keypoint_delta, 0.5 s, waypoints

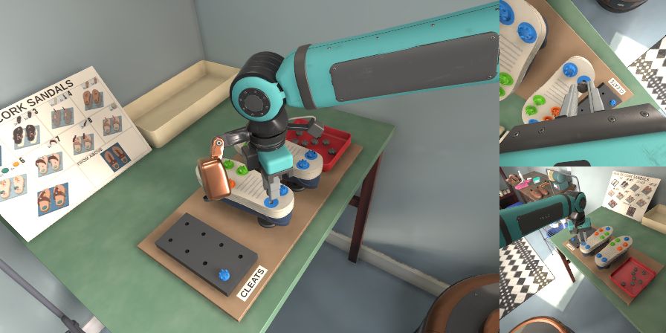R -5 466 441, 0 100 0, 34 0 -94, 19. Camera 610, -7 67 74, 99 10 0

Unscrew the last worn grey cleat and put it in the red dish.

R570465620516501483486501516
